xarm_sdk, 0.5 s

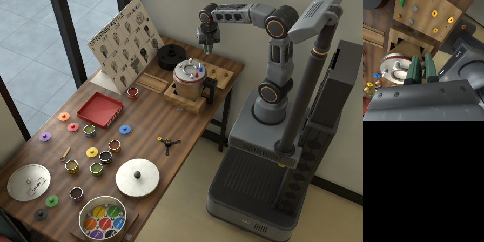R 411 -93 229, 0 -1 -100, -85 -53 0, 12. Base. Camera -59 1211 1420, 26 -57 -78, -91 -42 0
arm.set_servo_cartesian([410.6, -92.9, 229.1, 179.8, -0.6, -58.0])
arm.set_gripper_position(111)
base.move(0.0, 0.0, 0.0)

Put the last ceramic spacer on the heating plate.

arm.set_servo_cartesian([410.7, -40.5, 241.2, 179.8, -0.1, -99.1])
arm.set_gripper_position(0)
base.move(0.2, 0.0, 0.0)
